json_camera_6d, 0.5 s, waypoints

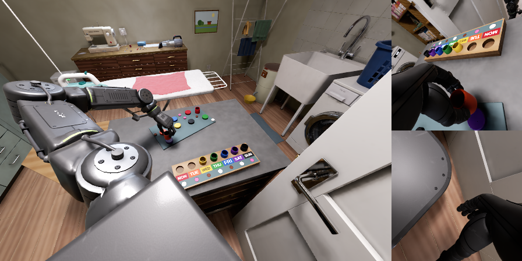R 168 894 543, -31 88 37, 67 -8 74, 81, tips 13 -10 103, 18 89 104, 3 90 105, -11 90 102, -24 88 86. L -144 17 657, -1 68 73, -93 -27 24, 27, tips 12 -18 104, 21 -58 106, 5 -58 105, -9 -35 47, -18 -35 43. Base. Head 48 47. Camera 1362, 0 -68 -73
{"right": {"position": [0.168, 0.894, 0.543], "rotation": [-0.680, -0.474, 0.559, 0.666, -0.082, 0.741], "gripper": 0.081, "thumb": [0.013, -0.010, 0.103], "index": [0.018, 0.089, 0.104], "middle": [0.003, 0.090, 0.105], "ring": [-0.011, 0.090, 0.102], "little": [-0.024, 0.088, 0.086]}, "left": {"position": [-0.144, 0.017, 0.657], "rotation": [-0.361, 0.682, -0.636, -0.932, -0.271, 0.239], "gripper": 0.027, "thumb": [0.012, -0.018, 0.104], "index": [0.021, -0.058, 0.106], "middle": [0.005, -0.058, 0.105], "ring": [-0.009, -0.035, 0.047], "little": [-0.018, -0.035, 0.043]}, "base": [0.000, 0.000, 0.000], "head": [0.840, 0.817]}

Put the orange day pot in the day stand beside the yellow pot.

{"right": {"position": [0.168, 0.894, 0.543], "rotation": [-0.680, -0.474, 0.559, 0.666, -0.082, 0.742], "gripper": 0.081, "thumb": [0.013, -0.010, 0.103], "index": [0.018, 0.089, 0.104], "middle": [0.003, 0.090, 0.105], "ring": [-0.011, 0.090, 0.102], "little": [-0.024, 0.088, 0.086]}, "left": {"position": [-0.033, 0.107, 0.573], "rotation": [-0.697, 0.521, -0.493, -0.717, -0.509, 0.477], "gripper": 0.013, "thumb": [0.014, -0.037, 0.099], "index": [0.019, -0.048, 0.103], "middle": [0.005, -0.051, 0.103], "ring": [-0.009, -0.035, 0.047], "little": [-0.018, -0.035, 0.044]}, "base": [0.000, 0.000, 0.000], "head": [0.839, 0.817]}
